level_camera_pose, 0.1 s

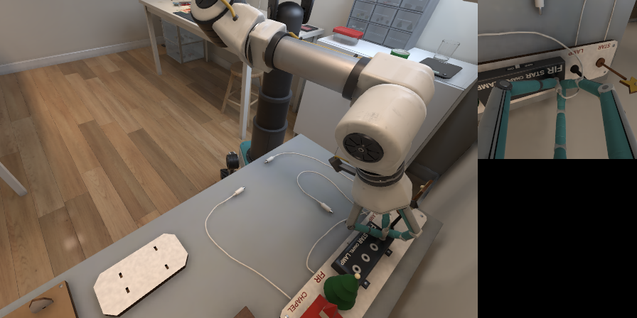R 314 421 235, 47 88 1, 88 -47 10, 6, tips 0 -8 196, 5 8 198, -3 10 198. Base. Camera 473, 3 70 72, 100 -5 0
R579605309547588501588453510006t500500500i500500500m500500500 B500500500

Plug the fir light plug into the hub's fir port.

R579607309537593498592464512039t500523491i468476481m530475481
